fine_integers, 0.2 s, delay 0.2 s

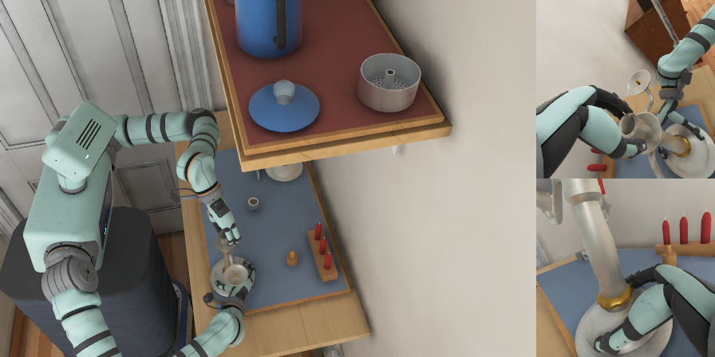R 467 -142 35, -40 77 -49, 86 51 9, 81, tips 14 -8 102, 20 89 104, 5 89 105. L 466 -137 237, 0 1 -100, -65 76 1, 37, tips 13 -15 104, 20 -64 105, 6 -65 106. Base. Camera 566 -798 1273, 1 63 -78, 100 -5 -3
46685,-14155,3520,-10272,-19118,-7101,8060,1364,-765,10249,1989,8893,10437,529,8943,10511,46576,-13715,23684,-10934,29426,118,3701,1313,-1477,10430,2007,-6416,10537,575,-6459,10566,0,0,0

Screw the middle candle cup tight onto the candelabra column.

46612,-14246,3003,-10362,-19062,-6894,6929,938,-483,10289,1983,8807,10505,35,7674,10668,46663,-13906,23697,-22322,22118,15,3217,1313,-1826,10430,2007,-6066,10537,575,-6060,10566,1,-1,-1
